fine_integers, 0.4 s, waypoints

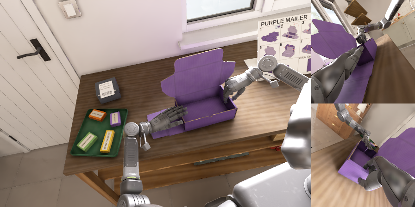R 514 -165 52, 3 25 -97, 13 96 26, 5, tips 16 33 123, 20 61 124, 6 46 63, -11 43 57, -22 41 52. L 515 117 -9, -3 -62 -79, -16 78 -60, 30, tips 56 -104 74, 28 -145 95, 4 -153 102, -17 -146 96, -40 -122 85. Base. Camera 37 274 770, 65 -12 -75, -33 -93 -14
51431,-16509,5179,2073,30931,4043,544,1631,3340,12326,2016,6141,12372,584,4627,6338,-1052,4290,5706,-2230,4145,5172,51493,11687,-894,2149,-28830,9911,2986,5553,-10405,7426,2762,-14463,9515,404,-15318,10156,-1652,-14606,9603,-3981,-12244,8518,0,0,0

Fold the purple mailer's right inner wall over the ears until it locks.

51486,-16490,5073,2076,30945,4077,1127,1579,2860,12426,1695,6472,12486,584,4409,7091,-952,3992,6117,-2177,3985,5601,51332,11746,-2411,2283,-28854,9260,1443,5542,-10407,7431,2661,-13112,10932,396,-15329,10144,-2159,-13819,10415,-3978,-12246,8516,-3,-6,-4
